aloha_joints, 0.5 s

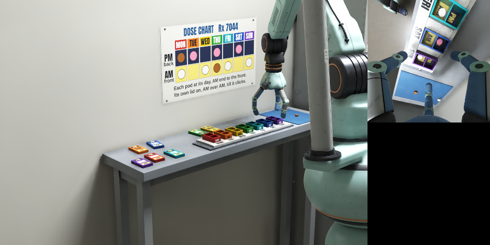R joints 23 28 108 5 36 -20, 423 -184 905, 0 -1 -100, 99 -10 0, 98, tips 0 -57 147, 50 29 147, -49 29 147. Torso joints 280. Base. Camera -861 1261 1416, 75 -60 -28, -63 -78 -2
[0.394, 0.488, 1.893, 0.079, 0.634, -0.354, 0.69, 0.000, -0.057, 0.147, 0.050, 0.029, 0.147, -0.049, 0.029, 0.147, 0.280, 0.000, 0.000, 0.000]

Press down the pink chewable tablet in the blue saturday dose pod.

[0.372, 0.540, 1.785, 0.068, 0.692, -0.412, 0.70, 0.000, -0.058, 0.146, 0.051, 0.029, 0.146, -0.050, 0.029, 0.147, 0.280, 0.000, 0.000, 0.000]
